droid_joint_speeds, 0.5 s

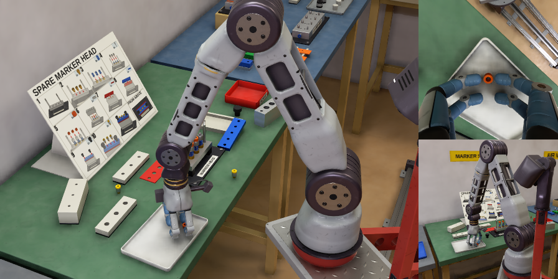R joints 34 21 137 0 22 -115, 601 -204 3, -1 0 -100, 15 99 0, 20, tips 18 -18 131, 18 18 131, -18 18 130, -18 -17 130. Torso joints 378. Base. Camera 1003 909 1078, -33 -76 -56, -91 41 0

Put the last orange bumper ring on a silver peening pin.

[0.00, 0.00, 0.00, 0.00, 0.00, 0.00, 0.90, 0.000, 0.004, -0.001, 0.000, -0.008, -0.001, 0.000, -0.015, 0.000, 0.000, 0.011, 0.003, 0.000, 0.000, 0.000, 0.000]
